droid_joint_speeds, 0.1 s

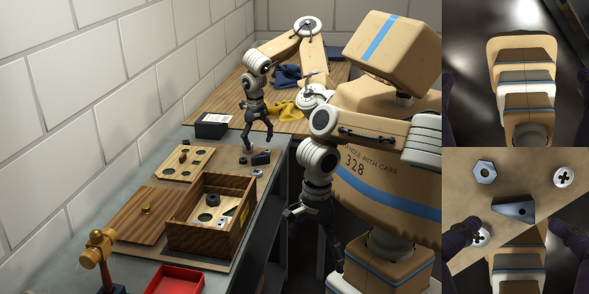R joints 54 141 -64 136 -71 20 -85, 48 -541 99, -5 0 -100, -100 1 5, 71, tips 0 -44 146, 0 44 147. L joints 124 -3 -99 92 -78 30 -84, 344 35 147, 0 0 -100, 0 -100 0, 126, tips 0 75 146, 0 -74 147. Torso joints 409. Camera 925 590 815, -48 -75 -45, -83 56 -6

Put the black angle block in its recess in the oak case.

[0.09, -0.17, -0.36, -0.01, 0.12, -0.33, 0.01, 0.44, 0.000, 0.000, 0.000, 0.000, 0.000, 0.000, 0.00, 0.00, 0.00, 0.00, 0.00, 0.00, 0.00, 0.00, 0.000, 0.000, 0.000, 0.000, 0.000, 0.000, 0.000]
